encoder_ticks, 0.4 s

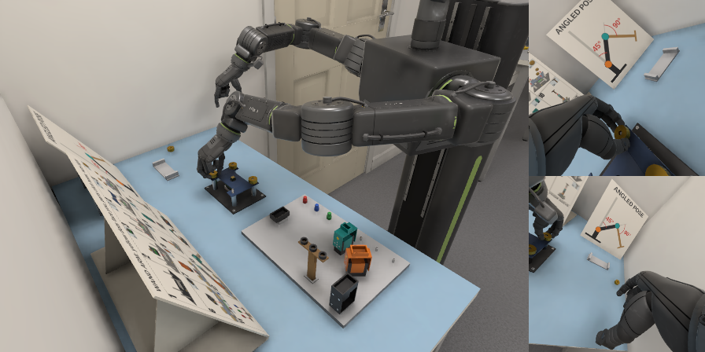R joints 117 83 -108 123 73 -67 43, 473 -341 151, 0 0 -100, 100 0 0, 42, tips 13 2 105, 12 76 106, 5 37 62, -8 34 56, -18 33 50. L joints 92 -2 -102 74 58 -77 91, 575 -102 52, 0 0 -100, -99 -13 0, 16, tips 13 -25 104, 20 -54 105, 5 -53 105, -8 -34 54, -18 -33 48. Torso joints 567. Base. Camera 634 656 557, -21 -79 -57, -96 29 -4
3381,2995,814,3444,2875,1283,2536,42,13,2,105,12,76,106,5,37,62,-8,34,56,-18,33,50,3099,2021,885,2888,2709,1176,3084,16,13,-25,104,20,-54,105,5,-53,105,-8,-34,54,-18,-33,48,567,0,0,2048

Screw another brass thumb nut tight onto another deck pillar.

3380,2995,813,3444,2873,1285,2537,42,13,2,105,12,77,105,5,37,62,-8,33,56,-17,33,50,3111,2064,871,2942,2710,1267,2984,0,17,-62,84,18,-37,98,5,-36,96,-8,-34,50,-17,-33,45,568,0,0,2048
